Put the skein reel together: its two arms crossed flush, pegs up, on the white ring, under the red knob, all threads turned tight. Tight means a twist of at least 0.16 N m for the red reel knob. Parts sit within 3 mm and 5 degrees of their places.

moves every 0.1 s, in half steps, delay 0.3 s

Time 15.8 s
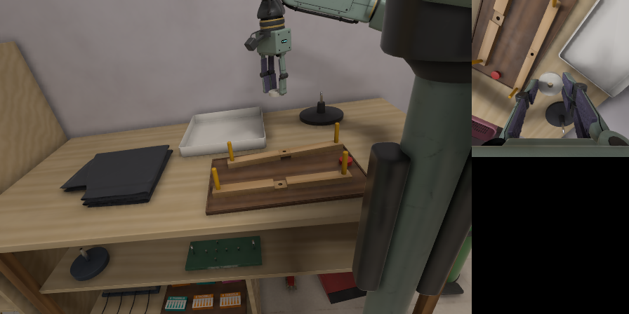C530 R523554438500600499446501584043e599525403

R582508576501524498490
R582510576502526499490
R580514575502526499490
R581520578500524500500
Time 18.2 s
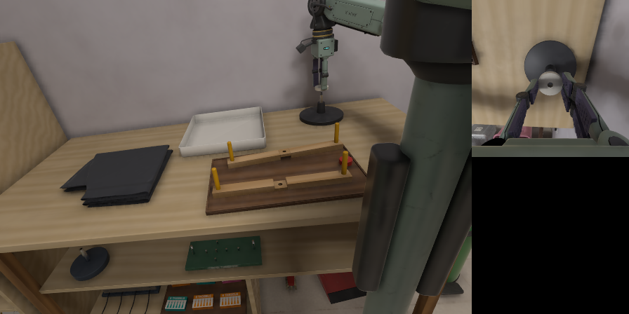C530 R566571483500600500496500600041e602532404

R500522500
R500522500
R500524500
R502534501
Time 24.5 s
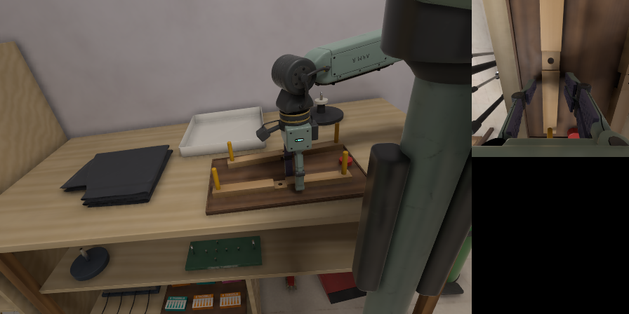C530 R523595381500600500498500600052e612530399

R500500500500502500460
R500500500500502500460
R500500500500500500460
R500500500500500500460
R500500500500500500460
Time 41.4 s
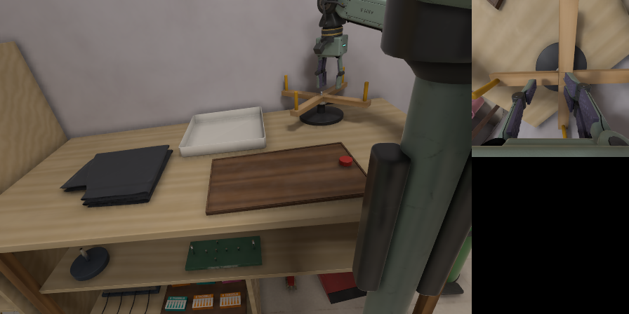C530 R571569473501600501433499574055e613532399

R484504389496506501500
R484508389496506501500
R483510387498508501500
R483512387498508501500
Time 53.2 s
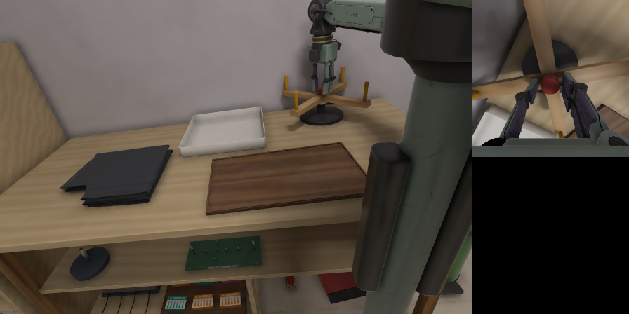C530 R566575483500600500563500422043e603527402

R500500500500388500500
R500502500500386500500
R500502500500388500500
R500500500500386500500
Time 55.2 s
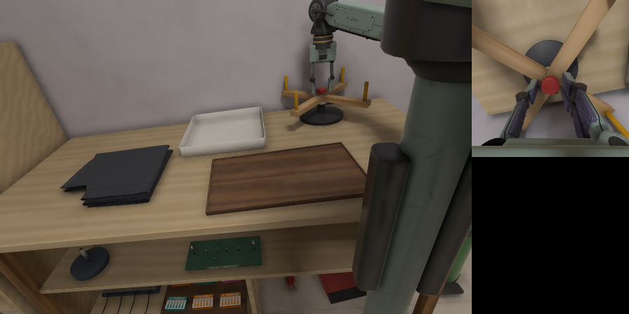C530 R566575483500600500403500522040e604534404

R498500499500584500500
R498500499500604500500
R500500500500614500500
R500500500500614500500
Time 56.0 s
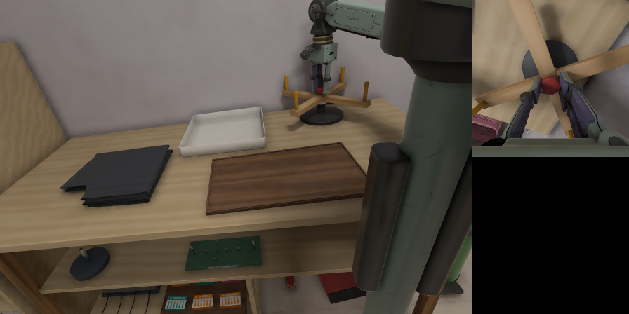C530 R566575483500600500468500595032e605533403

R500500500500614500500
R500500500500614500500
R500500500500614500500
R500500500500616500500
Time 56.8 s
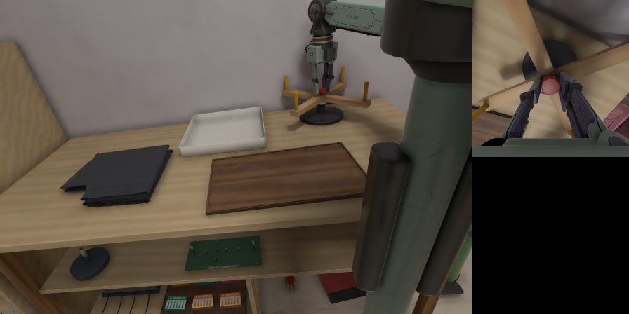C530 R566575483500600500596500527032e604530403

R500500500500614500500
R500500500500614500500
R500500500500614500500
R500500500500612500500
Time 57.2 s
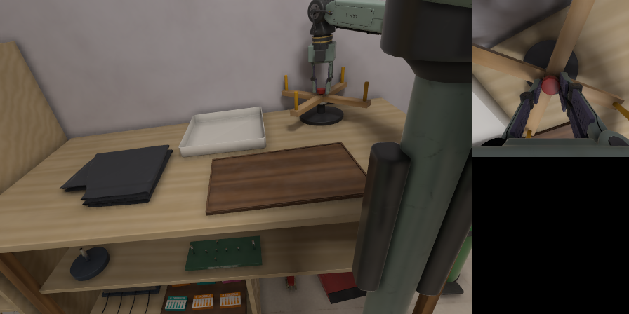C530 R566575483500600500586500448032e604528402

R500500500500614500500
R500500500500614500500
R500500500500616500500
R498500499500612500500
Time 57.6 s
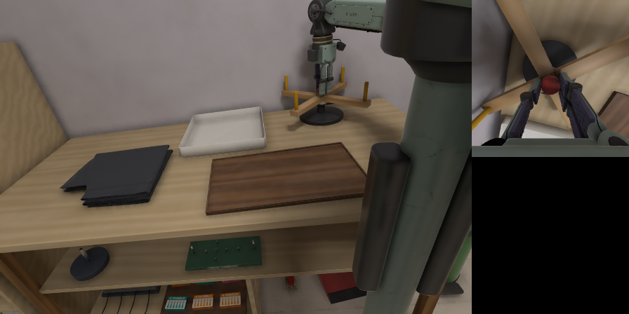C530 R566575483500600500522500402032e603526402

R498500499500592500500
R498500499500568500511
R498500499500538500500
hold
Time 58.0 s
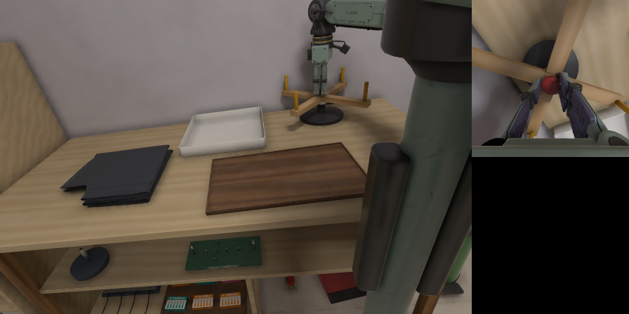C530 R566575483500600500446500416032e602524401

hold
hold
hold
hold
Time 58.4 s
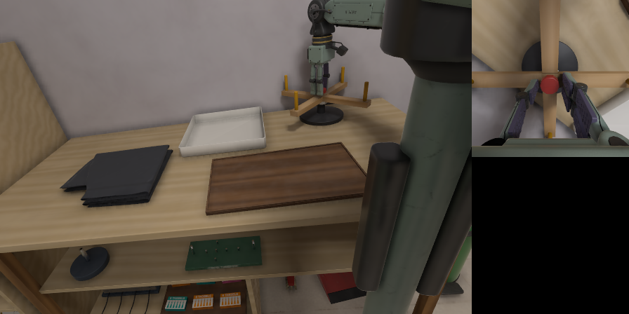C530 R566575483500600500428500431043e602523401

R500500500500474500500
R500500500500444500500
R502500501500414500500
R502500501500396500500
R500500500500386500500
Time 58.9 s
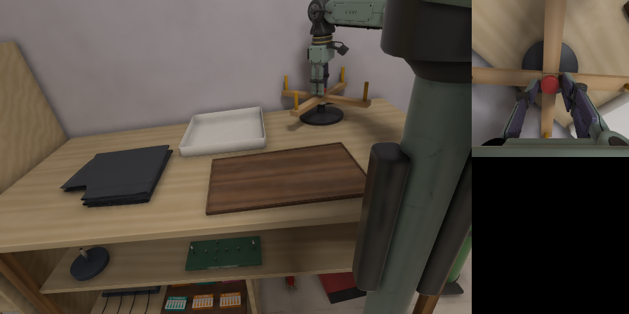C530 R566575483500600500437500423043e602524401

R500500500500386500500
R500500500500386500500
R500500500500386500500
R500500500500386500500
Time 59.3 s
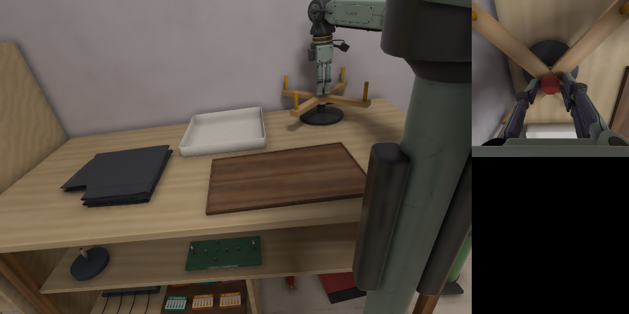C530 R566575483500600500505500400043e603526402

R500502500500384500500
R500500500500384500500
R500500500500384500500
R500500500500386500500
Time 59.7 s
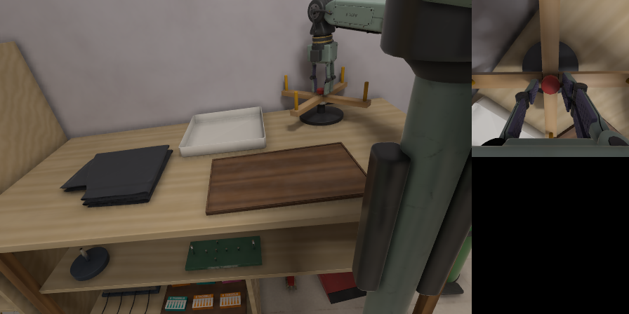C530 R566575483500600500575500434043e603528402

R500502500500386500500
R500500500500384500500
R500500500500386500500
R500500500500386500500
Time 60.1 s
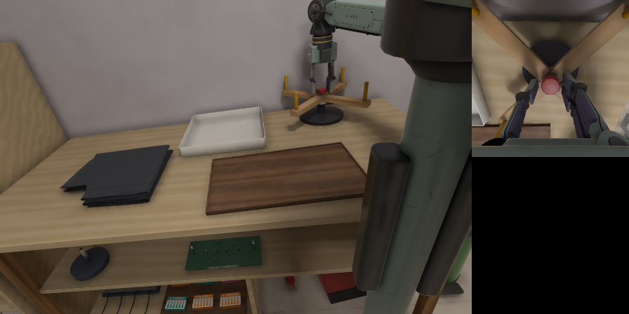C530 R566575483500600500598500520043e604530403

R500500500500384500500
R500500500500386500500
R500500500500384500500
R500500500500386500500
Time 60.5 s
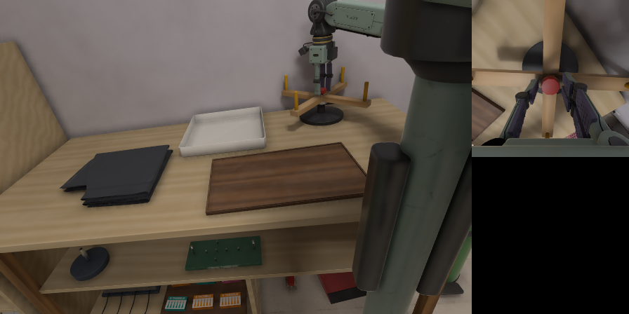C530 R566575483500600500561500579043e604531403

R500500500500384500500
R500500500500386500500
R500500500500386500500
R500500500500388500500
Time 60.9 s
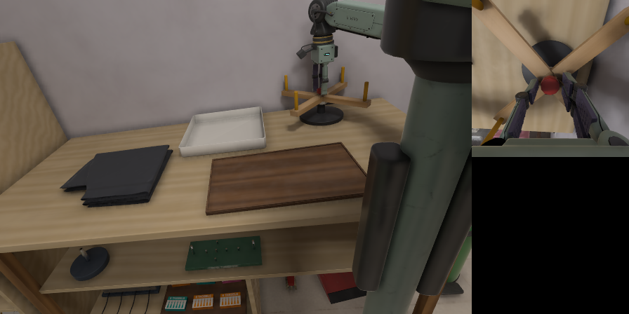C530 R566575483500600500484500599043e605533403

R500500500501388498500
R500500500501408498500
R498500499500432500460
R500500500500462500460
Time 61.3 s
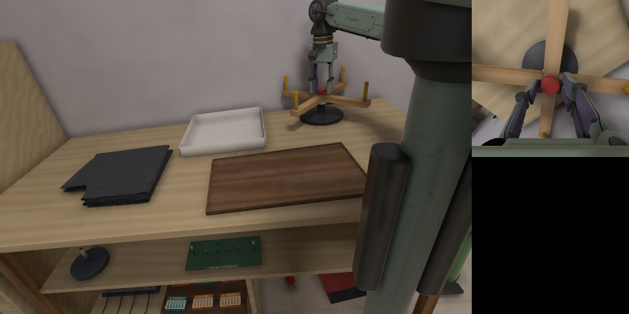C530 R566575483499600500418499557043e605534404

R500500500500490500460
R500500500500524500462
R498500499500554500500
R500500500500584500500
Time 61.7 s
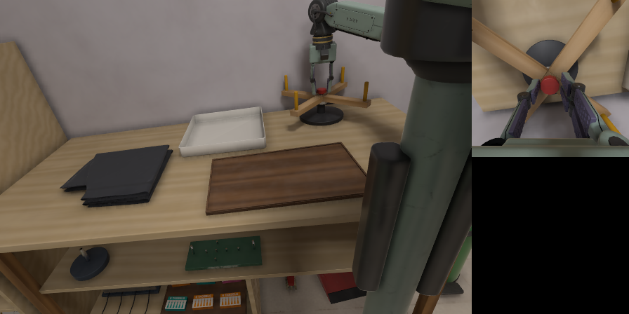C530 R566575483500600500402500518035e604534404

R500500500500604500500
R500500500500612500500
R500500500500616500500
R500500500500618500500
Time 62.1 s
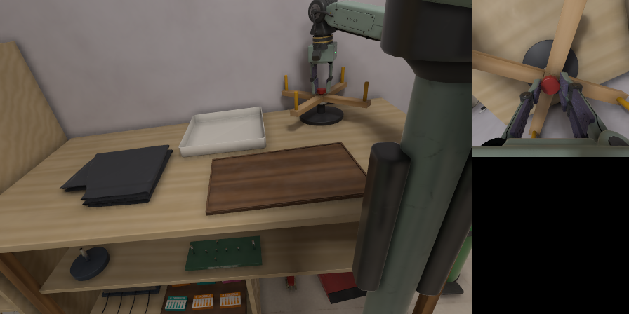C530 R566575483500600500419500558032e605534404

R500500500500614500500
R498500499500614500500
R500500500500616500500
R500500500500614500500
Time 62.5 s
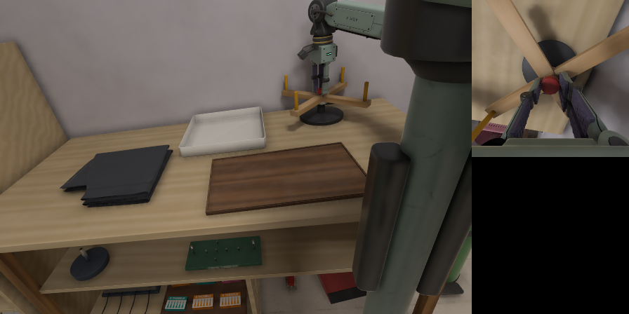C530 R566575483500600500487500599032e604533403

R500500500500614500500
R500500500500614500500
R500500500500616500500
R500500500500616500500
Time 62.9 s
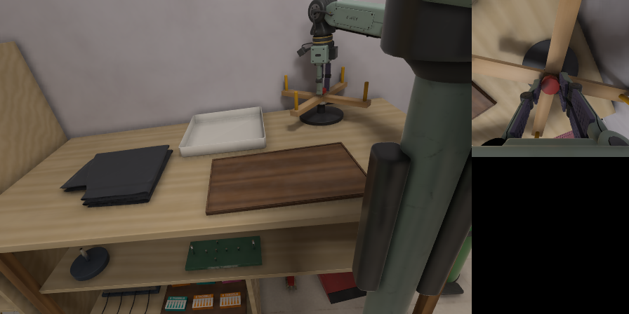C530 R566575483500600500563500578032e604531403

R500500500500614500500
R500500500500616500500
R500500500500614500500
R500500500500614500500
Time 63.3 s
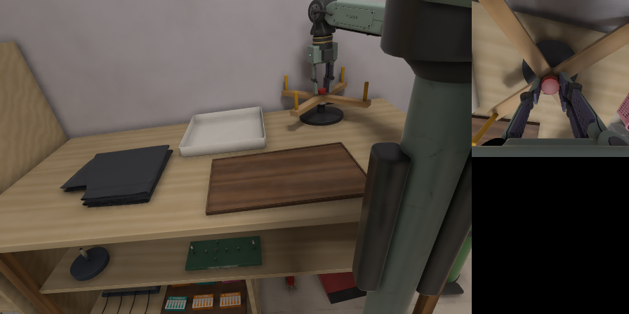C530 R566575483500600500600500507032e604530403

R500500500500614500500
R500500500500614500500
R500500500500616500500
R500500500500614500500
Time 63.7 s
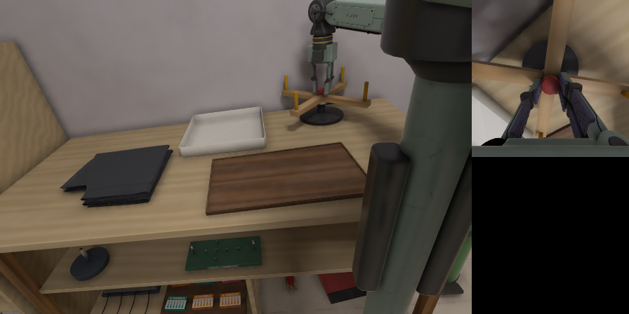C530 R566575483500600500574500433032e604528402

R500500500500616500500
R500500500500618500500
R500500500500612500500
R500500500500594500500
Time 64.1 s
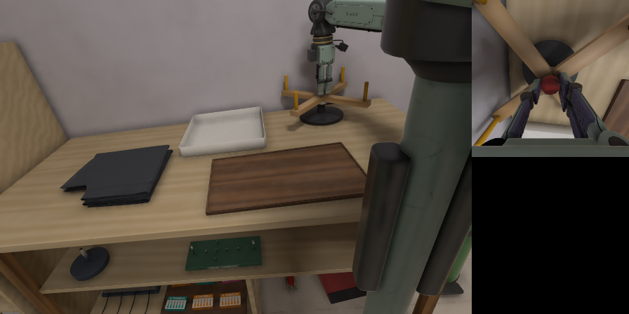C530 R566575483500600500501500400032e603526402

R500500500500568500511
R500500500500538500500
hold
hold
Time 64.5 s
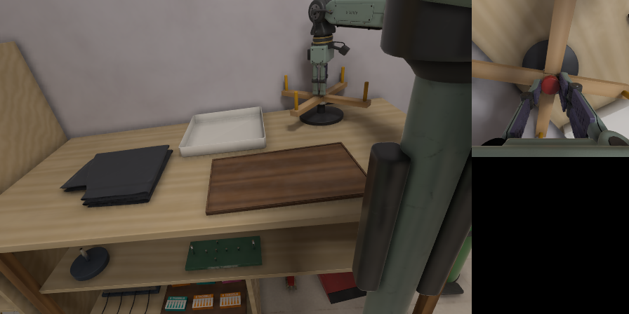C530 R566575483500600500435500424032e603524401

hold
hold
R500500500500472500500
R500500500500442500500
R500500500500414500500
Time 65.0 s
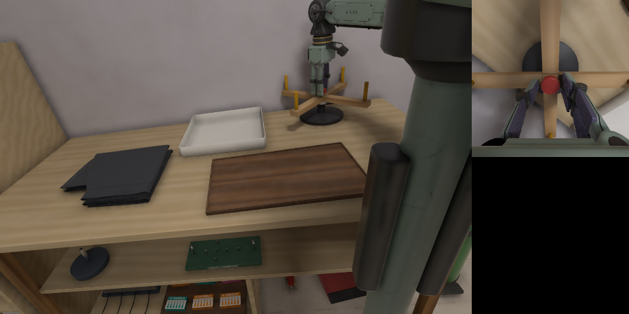C530 R566575483500600500428500431043e602523401

R500500500500396500500
R500500500500386500500
R500500500500382500500
R500500500500386500500
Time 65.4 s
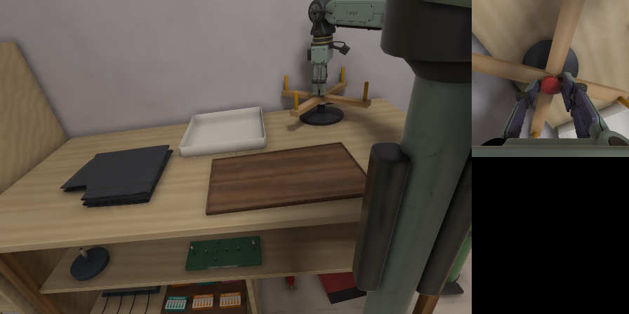C530 R566575483500600500456500410043e603524401

R500500500500384500500
R500500500500386500500
R500500500500384500500
R500500500500384500500
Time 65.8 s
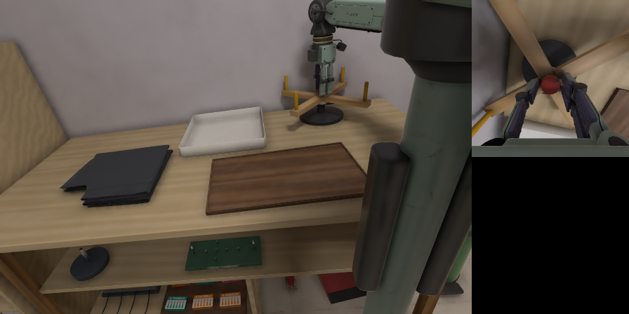C530 R566575483500600500536500407043e603527402

R500500500500382500500
R500500500500386500500
R500502500500386500500
R500502500500382500500
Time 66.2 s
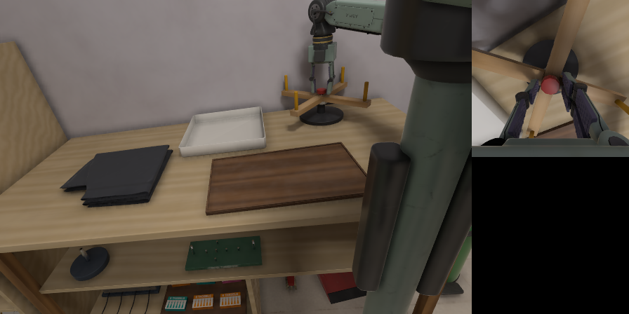C530 R566575483500600500593500462043e604529402

R500500500500386500500
R498500499500384500500
R500500500500386500500
R500500500500384500500
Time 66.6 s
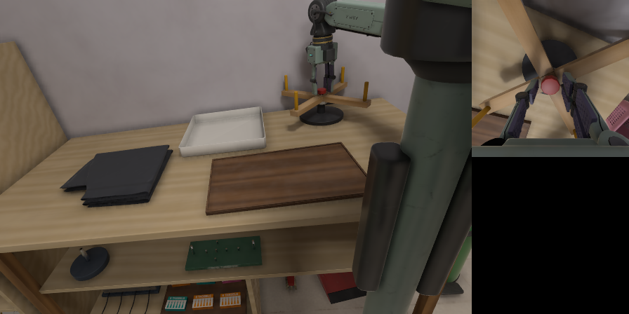C530 R566575483500600500591500542043e604531403

R500500500500386500500
R500500500500384500500
R500500500500384500500
R500500500500384500500
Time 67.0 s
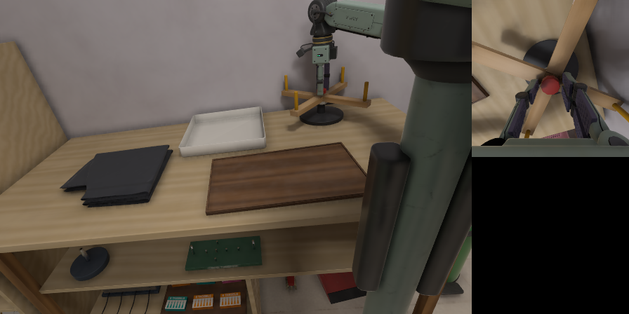C530 R566575483500600500532500595043e604532403

R500500500500386500500
R500500500500382500500
R500500500500388500500
R500500500500408500500
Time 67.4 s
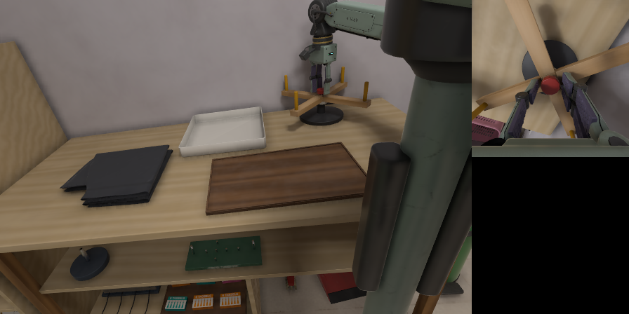C530 R566575483500600500452500588043e605533404

R500500500500432500460
R500500500500462500460
R500500500500488500460
R500500500500524500462
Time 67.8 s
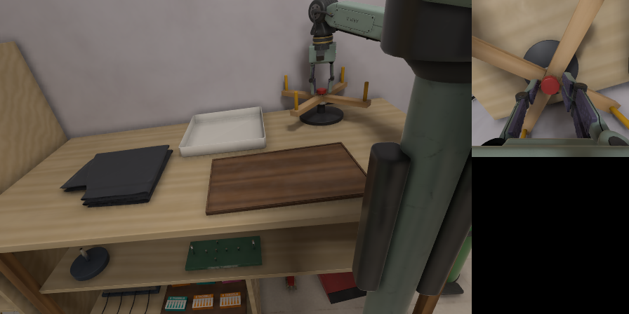C530 R566575483500600500404500530043e605534404

R500500500500556500500
R500500500500586500500
R500500500500606500500
R500500500500614500500
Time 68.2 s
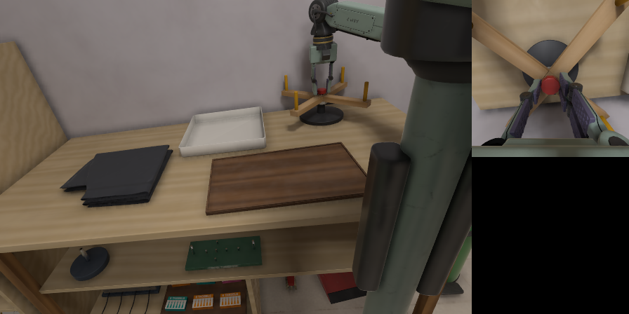C530 R566575483500600500402500519032e605535404

R500500500500616500500
R500500500500618500500
R500500500500618500500
R500500500500616500500
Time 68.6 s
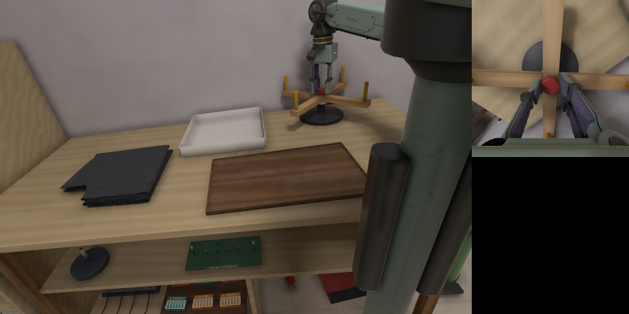C530 R566575483500600500436500577032e605534403

R500500500500614500500
R500500500500618500500
R500500500500616500500
R500500500500616500500
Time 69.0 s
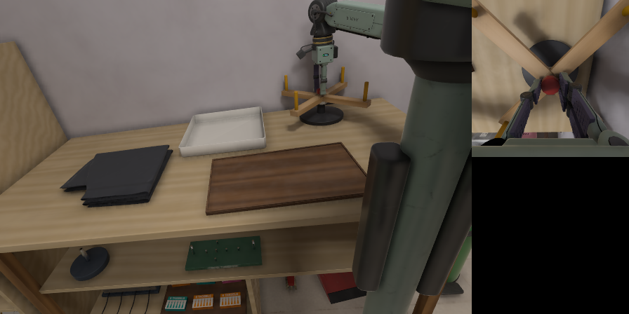C530 R566575483500600500513500599031e605532403

R500500500500616500500
R500500500500618500500
R500500500500618500500
R500500500500616500500
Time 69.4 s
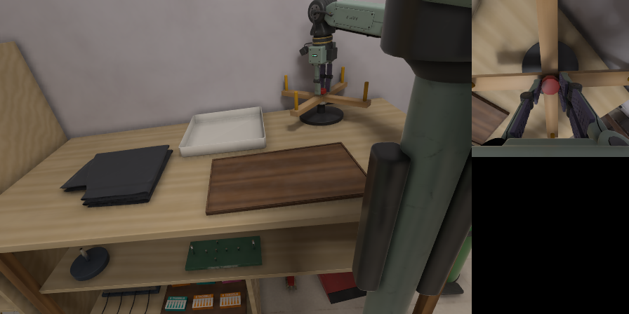C530 R566575483500600500581500559031e604531403

R500500500500618500500
R500500500500616500500
R500500500500616500500
R500500500500616500500
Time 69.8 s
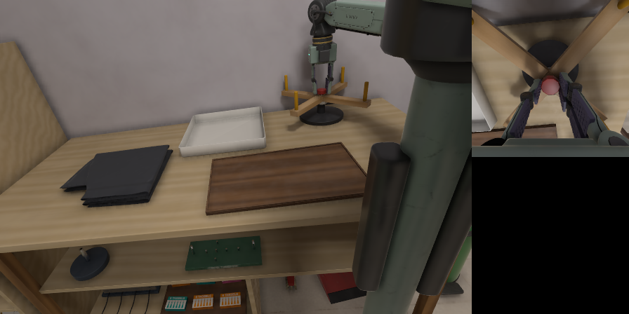C530 R566575483500600500595500469031e604529402

R498500499500616500500
R498500499500616500500
R498500499500616500500e499494498
R498500499500616500500
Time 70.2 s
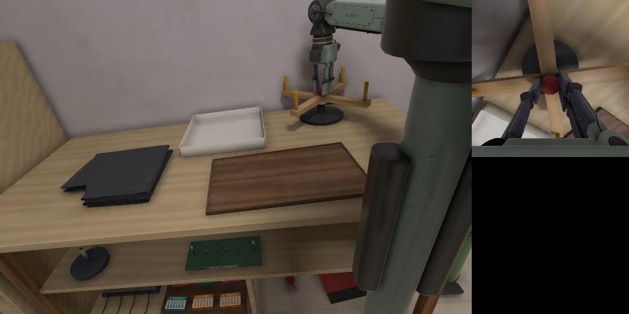C530 R566575483500600500551500414031e603527402

R500500500500610500500
R498500499500594500500
R498500499500568500511
R498500499500538500500
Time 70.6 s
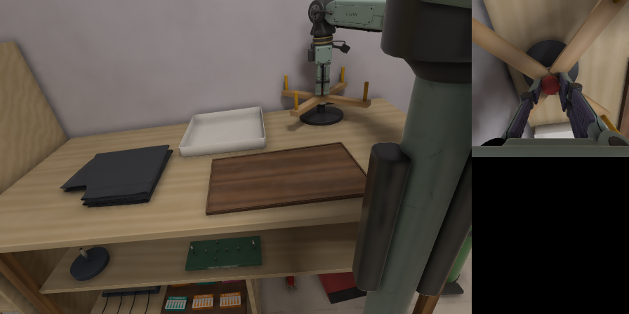C530 R566576483500600500472500404031e603526402

R500500500500514500500
hold
hold
R500500500
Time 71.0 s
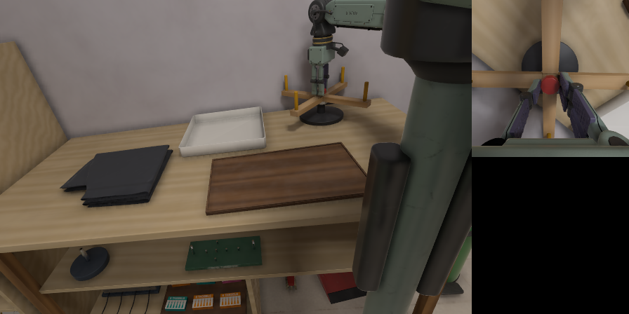C530 R566576483500600500428500430037e602524401

hold
hold
R500500500500474500500
R500500500500446500500
R500500500500418500500
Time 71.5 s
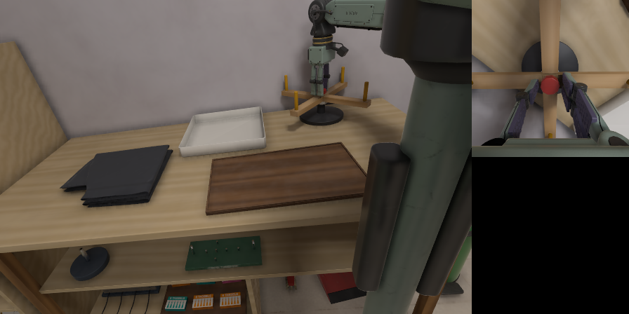C530 R566576483500600500428500431043e602524401

R500500500500400500500
R500500500500392500500
R502500501500390500500
R500500500500390500500
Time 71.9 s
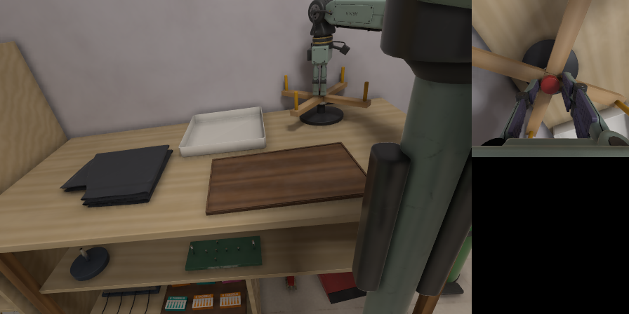C530 R566575483500600500462500407043e603525401

R500500500502392501500
R500502500500390500500
R500500500500392500500
R498500499500392500500
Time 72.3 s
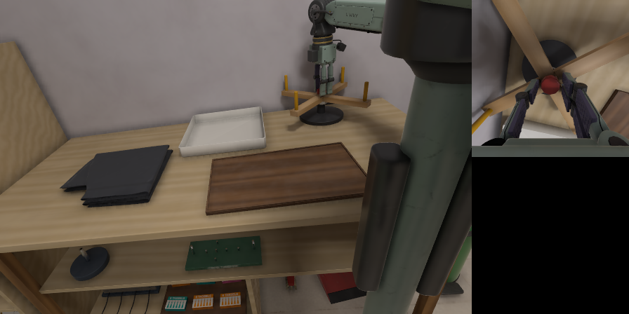C530 R566575483500600500538500408043e603527402

R500500500500392500500
R500500500500390500500
R500500500500390500500
R500500500500390500500
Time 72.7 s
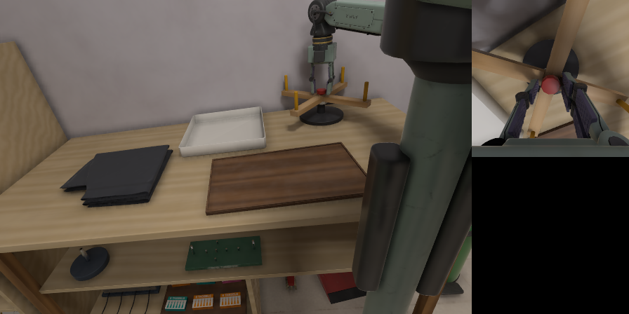C530 R566575483500600500592500460043e604529402

R500500500500390500500
R500500500500392500500
R500500500500392500500
R500500500500392500500
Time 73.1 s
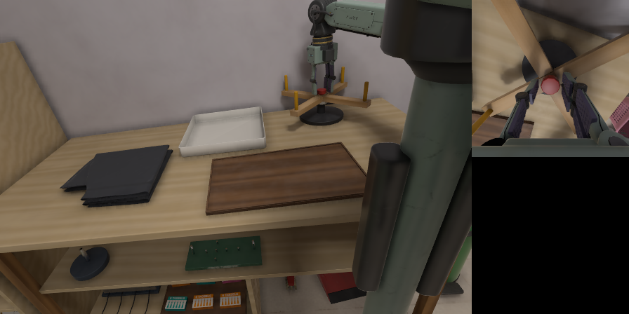C530 R566575483500600500593500536043e604531403

R500502500500390500500
R500500500500390500500
R500500500500392500500
R500500500500392500500
